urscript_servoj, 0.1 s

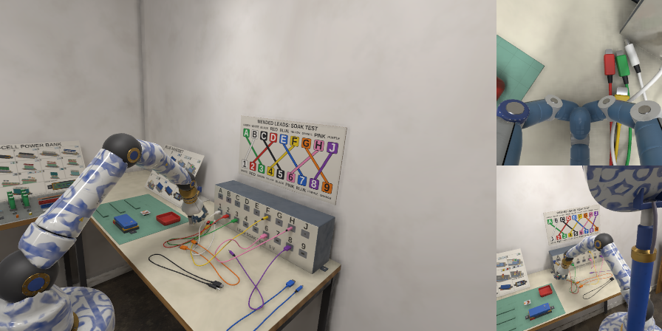R joints -8 37 11 89 2 28 101, 648 209 28, 38 25 -89, 10 -97 -23, 0, tips 0 -8 134, 7 6 134, 7 -3 122. Torso joints 426. Base. Camera 30 -677 561, 70 67 -24, 70 -71 6
servoj([-0.1481, 0.6515, 0.1994, 1.5587, 0.0406, 0.4864, 1.7619])
rq_move(254)
set_thumb([0.000, -0.008, 0.134])
set_index([0.007, 0.006, 0.134])
set_middle([0.007, -0.003, 0.122])
set_torso([0.426])
set_base([0.000, 0.000, 0.0000])

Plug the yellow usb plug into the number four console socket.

servoj([-0.1231, 0.6496, 0.2211, 1.4978, 0.0271, 0.6123, 1.6973])
rq_move(237)
set_thumb([0.000, -0.013, 0.132])
set_index([0.012, 0.006, 0.132])
set_middle([-0.011, 0.007, 0.132])
